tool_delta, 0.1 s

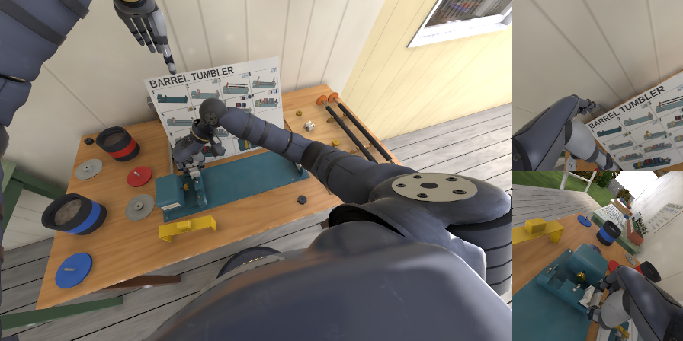R -210 485 301, -4 100 -2, -94 -5 -34, 13, tips 16 26 124, 15 62 125, 7 45 62, -10 43 56, -22 42 51. L -215 208 450, 0 100 0, 43 0 -90, 96, tips 15 12 123, 21 -106 124, 4 -106 125, -13 -107 122, -28 -104 102. Base. Camera 1387, 0 85 52, 100 0 0

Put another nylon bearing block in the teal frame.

R500502503506500500487t501519495i502483494m500500500r500499500l501499501 L499500500500500500500 B500500500
